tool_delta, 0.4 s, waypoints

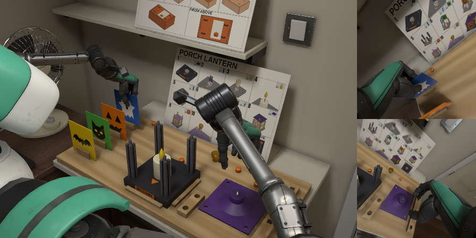R 123 511 669, 0 100 0, 64 0 77, 40, tips 15 19 124, 24 74 126, 7 74 125, -10 40 66, -21 40 59. L -173 594 1098, 0 100 0, -65 0 -76, 0, tips 15 -37 124, 21 -52 125, 4 -51 125, -13 -49 122, -27 -49 109. Base. Camera 1556, 0 52 86, 100 0 0

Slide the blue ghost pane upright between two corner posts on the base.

R500499499499501499501t500500500i500500500m500500500r500500500l500500500 L527519442500500521500t501492497i499505499m500500500r500502499l500500500 B500500500
